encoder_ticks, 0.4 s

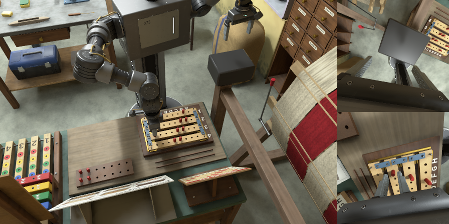R joints 108 26 -119 101 -66 12 85, 533 -212 92, 0 0 -100, -98 20 0, 25. L joints 156 33 -123 115 -76 51 162, 409 264 395, 0 0 -100, -2 -100 0, 110. Torso joints 683. Base. Camera 1230 -436 1129, -58 25 -78, 42 91 -2
3273,2340,696,3196,1294,2182,3015,25,3820,2418,646,3355,1189,2626,3887,110,683,0,0,2048

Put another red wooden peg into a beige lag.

3298,2468,627,3156,1300,2193,2838,25,3821,2416,646,3353,1187,2628,3885,110,681,0,0,2048
